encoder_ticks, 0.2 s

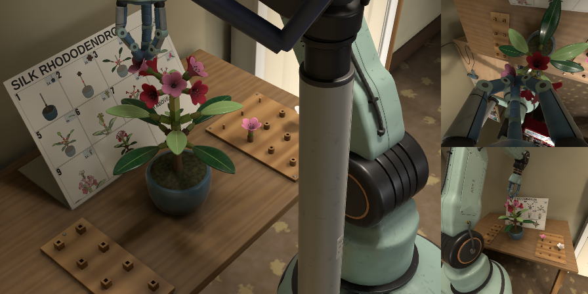R joints 8 22 82 16 88 102, 463 5 365, -25 30 -92, -41 -89 -18, 0, tips 0 -8 147, 7 4 146, -5 5 145. Torso joints 309. Base. Camera -293 659 1016, 49 -56 -66, -75 -66 0
2137,2295,2983,2230,3052,3208,0,0,-8,147,7,4,146,-5,5,145,309,0,0,2048

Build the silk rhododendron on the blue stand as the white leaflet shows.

2160,2295,2999,2266,3047,3198,0,-1,5,140,-2,-8,139,5,-3,137,309,0,0,2048
